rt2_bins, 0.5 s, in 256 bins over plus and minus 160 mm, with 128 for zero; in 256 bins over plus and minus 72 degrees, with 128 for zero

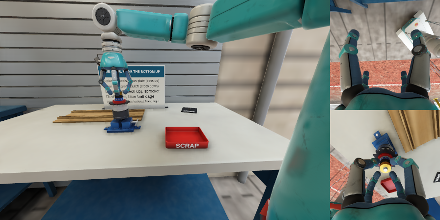R 551 -237 153, 0 1 -100, -48 -88 0, 35, tips 0 -24 123, 24 0 123, 0 24 123, -24 0 123. L 471 249 130, 0 0 -100, 0 -100 0, 126, tips 0 73 123, 73 0 123, 0 -73 123, -73 0 123. Base. Head -46 18. Camera 142 -67 217, 66 -68 -32, -72 -70 0

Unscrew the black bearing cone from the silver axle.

0 129 128 128 127 128 130 215 128 136 128 120 128 128 128 124 128 136 128 128 128 128 128 128 128 128 0 128 128 128 128 128 128 128 128 128 128 128 128 128 128 128 128 128
